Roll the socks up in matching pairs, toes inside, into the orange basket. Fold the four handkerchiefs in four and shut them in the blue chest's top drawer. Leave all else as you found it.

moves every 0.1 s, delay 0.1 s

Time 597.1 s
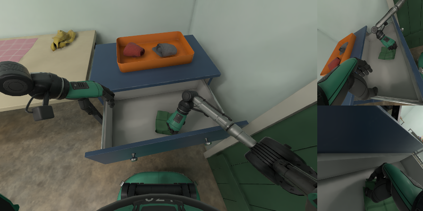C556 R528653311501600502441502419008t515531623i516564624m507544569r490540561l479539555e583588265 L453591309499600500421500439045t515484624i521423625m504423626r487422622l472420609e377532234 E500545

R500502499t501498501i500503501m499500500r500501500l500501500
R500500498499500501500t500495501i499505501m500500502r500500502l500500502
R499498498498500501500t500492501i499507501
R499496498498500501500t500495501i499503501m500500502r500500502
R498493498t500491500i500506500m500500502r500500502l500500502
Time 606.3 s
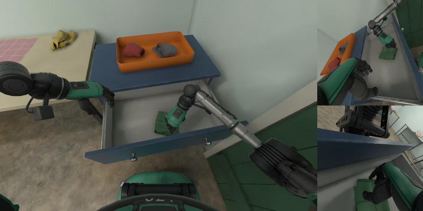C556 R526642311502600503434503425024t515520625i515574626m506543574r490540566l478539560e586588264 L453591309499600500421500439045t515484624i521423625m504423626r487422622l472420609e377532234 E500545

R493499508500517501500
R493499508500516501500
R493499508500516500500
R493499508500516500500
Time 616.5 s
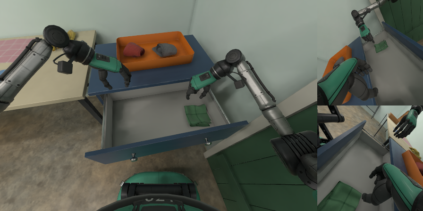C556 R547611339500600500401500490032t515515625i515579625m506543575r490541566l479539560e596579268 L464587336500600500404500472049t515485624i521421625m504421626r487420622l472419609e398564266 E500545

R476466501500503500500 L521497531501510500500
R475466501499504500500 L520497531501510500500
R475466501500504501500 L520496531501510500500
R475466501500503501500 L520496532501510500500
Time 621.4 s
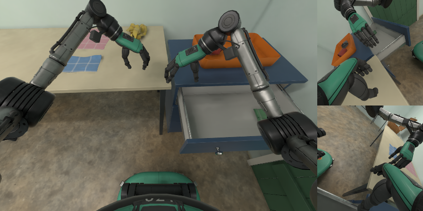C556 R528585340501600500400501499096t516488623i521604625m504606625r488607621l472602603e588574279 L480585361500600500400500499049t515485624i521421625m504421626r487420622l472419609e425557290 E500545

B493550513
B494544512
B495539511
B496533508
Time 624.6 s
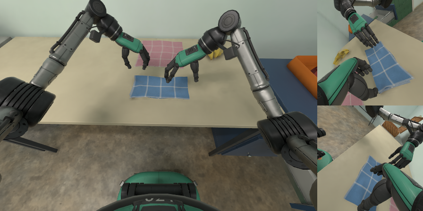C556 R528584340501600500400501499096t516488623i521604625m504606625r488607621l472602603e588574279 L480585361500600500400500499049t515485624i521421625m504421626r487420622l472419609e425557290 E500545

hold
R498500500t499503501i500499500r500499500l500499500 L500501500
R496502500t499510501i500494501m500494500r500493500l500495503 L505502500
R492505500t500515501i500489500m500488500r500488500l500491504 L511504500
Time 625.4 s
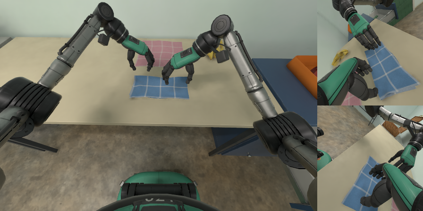C556 R524587340500600500400500499068t515507624i521591625m504590625r488589621l473588609e586575279 L486588361500600500400500499049t515485624i521421625m504421626r487420622l472419609e428557291 E500545

R490506499t500505500i500494500m500495500r500495500l500496500 L513506501
R490506500500501500500i500495500m500496500r500497500 L513506500
R490506500t500503500i500498500m500499500l500499500 L513506500500501500500
R489506499t501513499i500493500m500496500 L512506501
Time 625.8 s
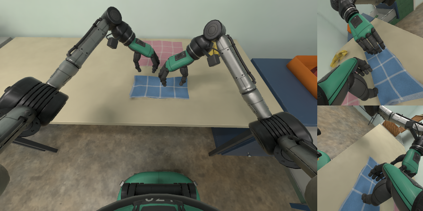C556 R519590340501600500400501500053t515513624i521582625m504581625r488581621l473582609e584576279 L491590362500600500400500500049t515485624i521421625m504421626r487420622l472419609e431558292 E500545

R489506499t500502500i500498500m500499500r500499500 L513505501
R490506500t500497500m500499500 L513506501
R490506500 L513506501
R489506500 L513506501
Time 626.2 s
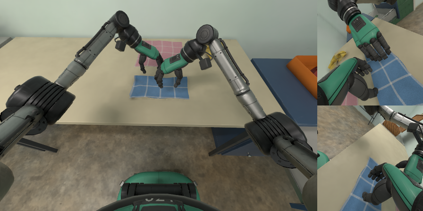C556 R515592340501600500400501500046t515518624i521578625m504579625r488580622l472582609e582577279 L496593362500600499400500500049t515485624i521421625m504421626r487420622l472419609e436558293 E500545

R489506500 L513506501
R490506500 L513506500501500501500
R490506499 L513506500
R489506499500501500500 L513506501
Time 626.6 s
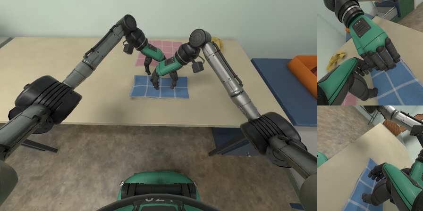C556 R511595340501600500400501500049t515515624i521579625m504579625r488580622l472582609e579577280 L501596363500600500400500500049t515485624i521421625m504421626r487420622l472419609e440559293 E500545

R489506500 L512506501
R490506500 L512505501500501500500
R494503500 L507504500
L503501500
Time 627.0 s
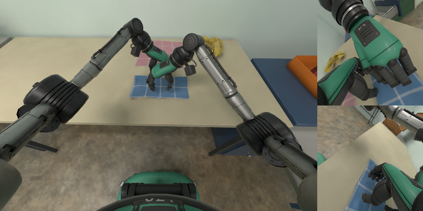C556 R506598340501600499400501501049t515515624i521579625m504579625r488580622l472582609e576578280 L507598363499600500400499501049t515485624i521421625m504421626r487420622l472419609e444558294 E500545

hold
L500499500
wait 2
R500504499 L500503499
R500508499 L501507499
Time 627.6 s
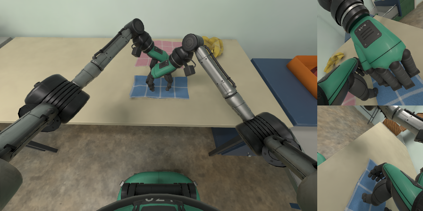C556 R506598340500600500400500501049t515515624i521579625m504579625r488580622l472582609e576578280 L508599363499600500400499501049t515485624i521421625m504421626r487420622l472419609e445558294 E500545

R501510499 L501509500
R501509500 L501509500
R501509500 L500509499
R500508500 L500508499
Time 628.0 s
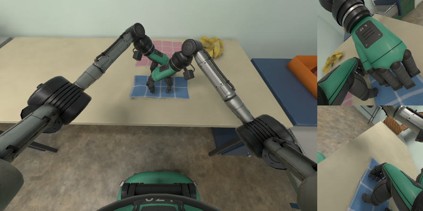C556 R506602339500600500400501501049t515515624i521579625m504579625r488580622l472582609e576579279 L508602363499600500400499501049t515485624i521421625m504421626r487420622l472419609e445559294 E500545

R500505499 L500505500
hold
hold
Lm500499500
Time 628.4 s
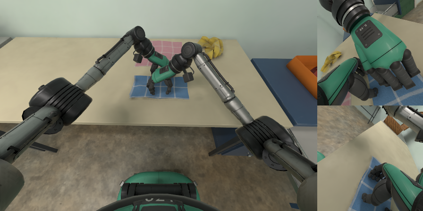C556 R506604339500600500400500501049t515515624i521579625m504579625r488580622l472582609e577580278 L508604363499600500400499501049t515485624i521421625m504421625r487420622l472419609e446560293 E500545

R500501500
R500502500i501501500m500501500 L500502500
R500504500 L500504500i500499500m501499500
R500505500 L500505500
L500506500
R500506500
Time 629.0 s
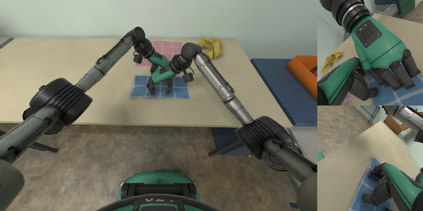C556 R506604340500600500400500501050t515514624i521579625m504579625r488580622l472582609e576580278 L508605364500600500400500501049t515486624i521421625m504421625r487420622l472419609e446560294 E500545

L500507500m500498500
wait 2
Ri500501501 L499507500t501500500i499497501m500498501
hold
Ri501502501
hold
Rm501501501 Li500497500
R501507500 Li500496500
Rt500501500
L499507500499499501500m499499501
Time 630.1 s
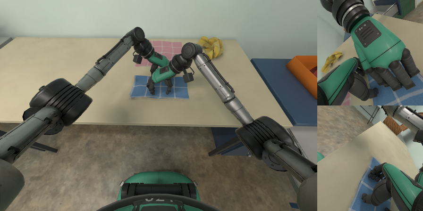C556 R506604340499600500400499501050t515514624i521579626m504579625r488580622l472582609e577580278 L508605364501600500400501501050t515486624i521422625m504420625r487420622l472419609e446561294 E500545

Ri500503500m500501500 L499508500499499500500
hold
hold
Lt501499501
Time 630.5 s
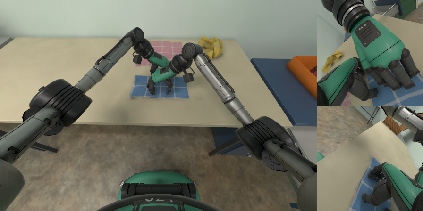C556 R506604340500600500400500501050t515515624i521579626m504580625r488580622l472582609e577580278 L508605364501600500400501500050t514486624i521420625m504420625r487420622l472419609e445561294 E500545

Rt500500501 Li501497501
Rm499500501
Ri501502500 Li501498500
hold
Li500499500m501500500
Rt500504500i500496500m500495500r500496500l500495500 Lt501495500i500504500m500505500r500504500l500505500
Rt500505500i500495500r500495500 Li500505500r500505500l500506500
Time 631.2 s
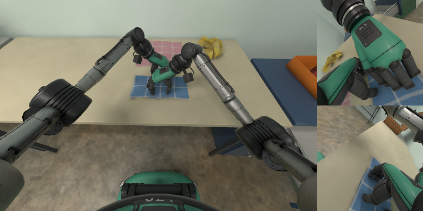C556 R506604340500600500400500501050t515515625i521580625m504580626r488580622l472582609e577580279 L508605364501600501400501500051t514485625i521419626m504420626r487420622l472419609e446561294 E500545

Ri500495500m500495500r500495500l500495500 Li500505500m500505500r500505500l500506500
Rt501506499i500495500m500495500r500495500l500495500 Lt501495500i500505500m500505500r500505500l500506500
Ri500495500m500495500r500495500l500495500 Lt501495500i500506500m500505500r500505500l500506500
Rt501506500i500495500m500495500r500495500l500495500 Lt501494500m500505500r500505500l500505500
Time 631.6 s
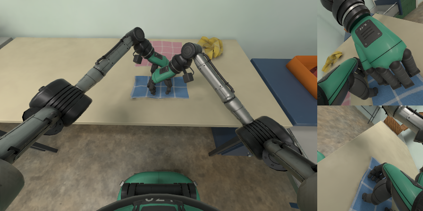C556 R506604340500600500400500501044t514516625i521576625m504574625r488574622l472575609e577580279 L508605364501600500400501500045t514484625i521423626m504426625r487426622l472426609e446561294 E500545

Rt500505500i500495500m500495500r500495500l500495500 Lt501493500i500506500m500505500r500505500l500505500
Rt500505500i500495500m500495500r500495500l500495500 Li500506500m500505500r500505500l500505500
R501508501t500506500i500495500m500495500r500495500l500495500 Lt501492500i500506500m500506500r500505500l500505500
Ri500495500m500495500r500495500l500495500 Lt501492500i500506500m500506500r500505500l500505500
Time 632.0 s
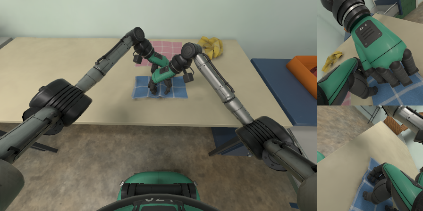C556 R506604340500600500400500501035t515520625i521571625m504568625r488567622l472569609e577580279 L508605364501600500400501500036t514481625i521429626m504432626r487433622l472433609e446561294 E500545

Rt500506500i500495500m500495500r500495500l500495500 Lt501491499i500506499m500506499r500505500l500505500
Rt501507500i500494500m500494500r500495500l500495500 Lt501496499i500506500m500506500r500505500l500505500
R501507501t501507500i500494500m500494500r500495500l500495500 Li500505500m500505500r500505500l500505500
Rt501508500i500494500m500494500r500495500l501495500 Li500505500m500505500r500505500l500505500
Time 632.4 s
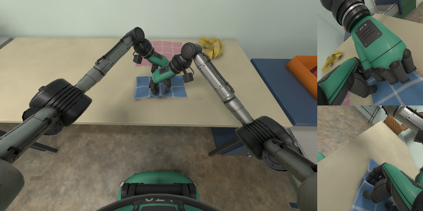C556 R506604340500600500400500501025t514524625i521566626m504562626r488561622l472562609e577580279 L508605364501600500400501500024t514477625i521436625m504439625r487439622l472440609e446561294 E500545

Rt500508500i500494500m500494500r500495500l501495500 Li500505500m500505500r500505500l500505500
R500508501t500504499i500494499m500494499r500495500l500495500 L498508501499500500500i500505500m500505500r500505500l500505500
Ri500494500m500494500r500495500l500495500 L498509501i500505500m500505500r500505500l500505500
R499507501i500495500m500494500r500495500l500495500 Li500505500m500505500r500505500l500505500
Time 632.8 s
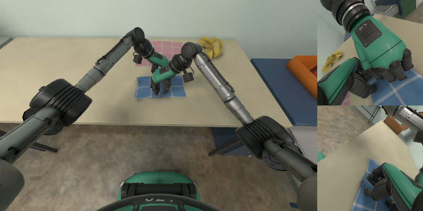C556 R506604340501600500400501501013t515529625i521558625m504555626r488555622l472556609e576580279 L508605364501600500400501500018t515477624i521442625m504445625r487446622l472446609e446561294 E500545

Ri500495500m500495500r500495500l500495500 Li500505500m500505500r500506500
R501507501i500494500m500495500r500495500 Li500505500m500505500
Ri500494499 Li500505499
R502508501i500494499 Li500506499
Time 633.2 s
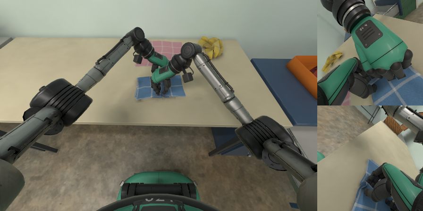C556 R506604340500600500400500501007t515528625i521552626m504549626r488549622l472550609e576580279 L508605364502600500400502500012t515477625i521448626m504451625r487452622l472451609e446561294 E500545

Rt502518496i499493497m501496498 Lt501480496i499508497m501504498
Rt504534487i498485493m501492495 Lt503464488i498515493m501508496
Rt507547475i497478487m502488492 Lt506452477i497522488m501511493
Rt507547475 Li497523487m501512493
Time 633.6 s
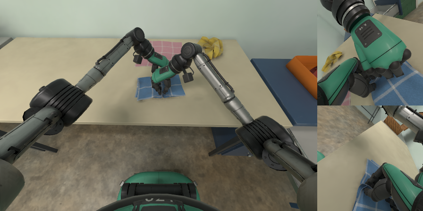C556 R506604340500600501400500501002t515530625i521547624m504547625r488548622l472549609e576580279 L508605364501600500400501500004t515472624i521451625m504454625r487453622l472451609e446561294 E500545

Ri497479488 Lt507461479i497524487
hold
Lt507461479i496525487
Rt507545475i497476487 Li496525486
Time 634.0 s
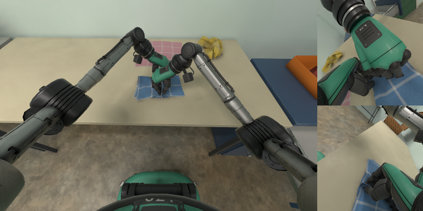C556 R506604340501600501400501501000t515533624i521548625m503548625r488547622l472549609e576580279 L508605364502600500400502500000t514464622i522451625m505452626r487453622l472451609e446561294 E500545

hold
R499508500 Lt507460478i496525486
hold
hold
